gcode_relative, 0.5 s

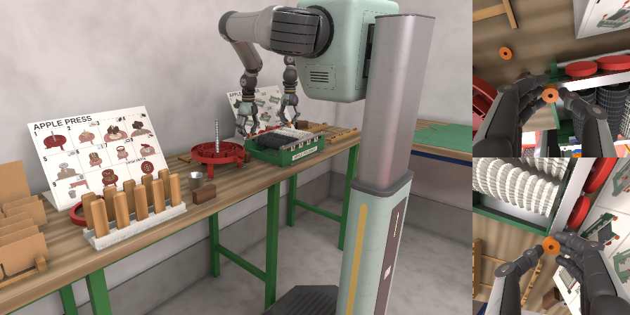R 535 -409 113, -1 0 -100, 91 42 -1, 23, tips 0 -21 145, 23 13 145, 0 20 147, -23 13 145. L 538 -97 111, 0 1 -100, -27 -96 -1, 23, tips 0 20 145, 23 -13 145, 0 -21 147, -23 -14 145. Base. Camera -423 928 499, 67 -66 -34, -70 -71 -1

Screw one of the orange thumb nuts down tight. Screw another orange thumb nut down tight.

T1 G91 G1 X-4.1 Y0.2 Z-0.1 A-0.2 B-0.2 C-55.7 S8.4
T1 M100 (thumb) 0.0 -6.8 2.0
T1 M100 (middle) 0.0 4.4 1.3
T2 G91 G1 X-2.4 Y-2.8 Z0.8 A-0.1 B0.3 C-41.5 S24.3
T2 M100 (thumb) 0.0 10.0 3.0
T2 M100 (middle) 0.0 -11.2 3.1
T2 M100 (ring) 0.0 -3.3 0.9
